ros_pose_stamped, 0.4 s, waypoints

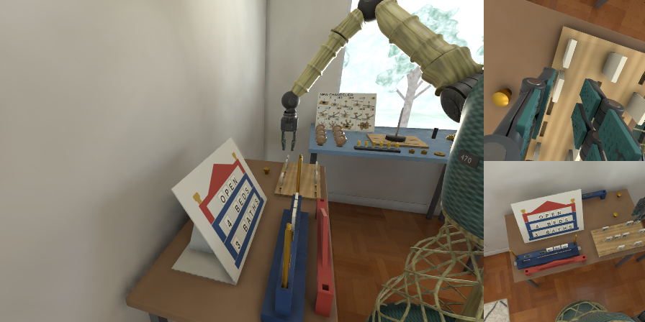R 588 -566 119, -1 0 -100, -99 15 1, 30. Camera 670 581 515, 13 -91 -39, -99 -13 -2
pose: {position: {x: 0.5879, y: -0.5663, z: 0.1193}, orientation: {x: 0.653, y: -0.757, z: -0.004, w: 0.005}}
gripper: {position: 0.0303}

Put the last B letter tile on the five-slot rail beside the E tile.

pose: {position: {x: 0.5850, y: -0.5968, z: 0.0792}, orientation: {x: 0.653, y: -0.757, z: -0.001, w: 0.007}}
